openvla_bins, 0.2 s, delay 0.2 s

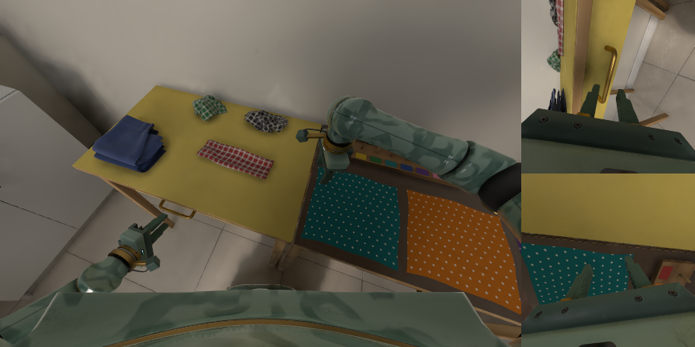R 184 -8 578, 0 52 85, 0 -85 52, 58. L -302 151 603, 28 -45 85, -16 85 51, 31. Base. Head 0 58. Camera 1305, 0 -53 -85

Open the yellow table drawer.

128 128 128 128 128 128 134 128 128 129 130 129 128 72 128 128 128 128 128
